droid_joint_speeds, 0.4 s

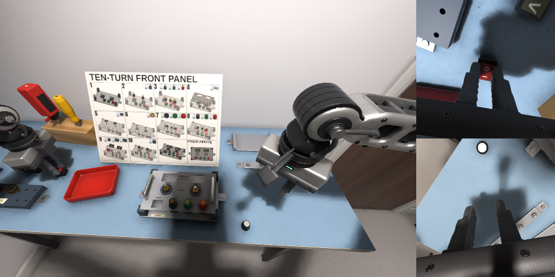R joints 77 50 -78 137 -95 97 124, 296 -153 132, 1 1 -100, 63 78 1, 28. L joints 99 76 -121 85 -85 68 107, 407 491 34, 0 0 -100, 99 16 0, 17. Torso joints 443. Base. Head 0 46. Camera 121 0 468, 70 0 -72, 0 -100 0

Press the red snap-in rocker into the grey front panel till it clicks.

[-0.06, 1.11, 0.23, -0.03, 0.19, -0.10, -1.11, 0.75, 0.00, 0.00, 0.00, 0.00, 0.00, 0.00, 0.00, 1.00, 0.000, 0.000, 0.000, 0.000, 0.00, 0.00]
